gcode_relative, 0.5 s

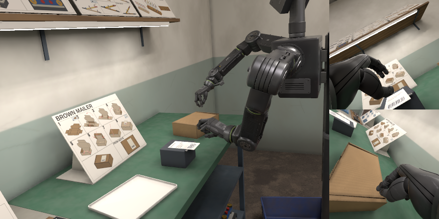R 577 -167 116, 3 21 -98, 60 78 18, 0, tips 11 39 102, 20 39 105, 5 47 105, -8 35 50, -18 34 46. L 357 326 139, 82 -25 -51, -53 -4 -84, 29, tips 13 -19 104, 20 -60 105, 6 -60 105, -9 -34 56, -17 -33 50. Base. Camera -95 1362 517, 50 -83 -24, -86 -49 -9

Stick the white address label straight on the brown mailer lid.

T1 G91 G1 X-1.8 Y1.5 Z1.4 A-0.1 B-0.1 C0.0 S0.0
T1 M100 (thumb) -1.0 -1.8 -1.1
T1 M100 (index) 0.5 1.4 -0.1
T2 G91 G1 X-1.2 Y1.7 Z0.6 A-0.1 B-0.2 C0.0 S28.7
M100 (base) -0.4 0.3 0.0
